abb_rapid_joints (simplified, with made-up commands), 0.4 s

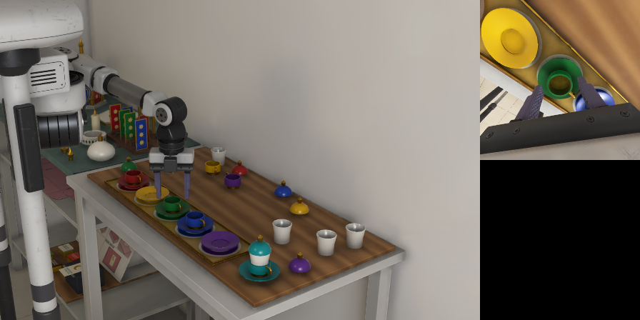R joints -72 98 98 143 92 79 56, 534 6 829, 0 0 -100, 80 -60 0, 62. Torso joints 598. Base. Camera -272 -1380 1555, 55 75 -37, 81 -59 1
MoveAbsJ [-71.6,97.9,98.2,142.9,91.7,78.9,55.7], v10, fine, tool0;
g_MoveTo 62.2;
Set_torso [598.2];
Set_base [0.0,0.0,0.0];

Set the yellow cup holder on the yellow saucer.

MoveAbsJ [-73.5,99.6,93.6,132.8,85.4,81.0,68.4], v200, fine, tool0;
Set_base [-0.2,0.2,0.0];
